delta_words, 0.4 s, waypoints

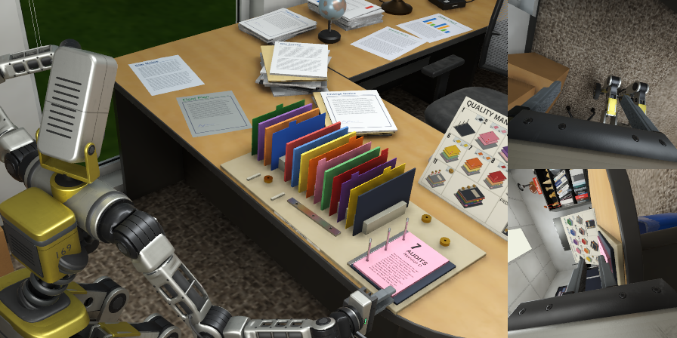R 354 1180 1102, 79 4 61, -2 100 -4, 22. L -504 1053 1702, 0 100 0, 76 0 -65, 110. Base. Camera 1972, 1 59 81, 100 -2 0

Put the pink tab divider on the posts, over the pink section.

R left 63 up 41 away 83 tipnear 23 ccw 5 tipleft 8 L right 0 B500500500
